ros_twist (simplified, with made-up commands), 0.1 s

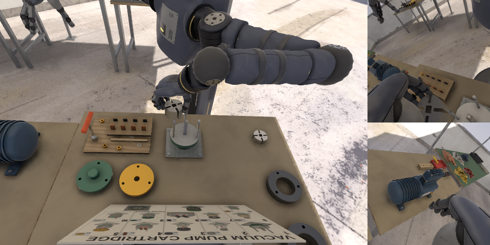R 510 -85 1177, 0 0 -100, 100 0 0, 96, tips 15 -12 123, 21 106 124, 4 106 125, -13 107 122, -28 104 102. L 288 341 1078, -10 -4 -99, -41 91 0, 48, tips 15 -16 124, 21 -79 126, 4 -80 126, -13 -72 121, -28 -74 109. Base. Camera 519 706 1490, -39 -53 -75, -84 53 6

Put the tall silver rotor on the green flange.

right_twist: {linear: {x: 0.000, y: 0.000, z: 0.000}, angular: {x: 0.00, y: 0.00, z: 0.00}}
right_gripper: {position: 0.096}
right_thumb: {thumb_x: 0.000, thumb_y: 0.000, thumb_z: 0.000}
right_index: {index_x: 0.000, index_y: 0.000, index_z: 0.000}
right_middle: {middle_x: 0.000, middle_y: 0.000, middle_z: 0.000}
right_ring: {ring_x: 0.000, ring_y: 0.000, ring_z: 0.000}
right_little: {little_x: 0.000, little_y: 0.000, little_z: 0.000}
left_twist: {linear: {x: -0.134, y: -0.029, z: -0.051}, angular: {x: 0.00, y: -0.01, z: -0.78}}
left_gripper: {position: 0.033}
left_thumb: {thumb_x: 0.000, thumb_y: 0.000, thumb_z: 0.000}
left_index: {index_x: 0.000, index_y: 0.000, index_z: 0.000}
left_middle: {middle_x: 0.000, middle_y: 0.000, middle_z: 0.000}
left_ring: {ring_x: 0.003, ring_y: 0.018, ring_z: -0.002}
left_little: {little_x: 0.000, little_y: 0.000, little_z: 0.000}
cmd_vel: {linear: {x: 0.000, y: 0.000}, angular: {z: 0.00}}
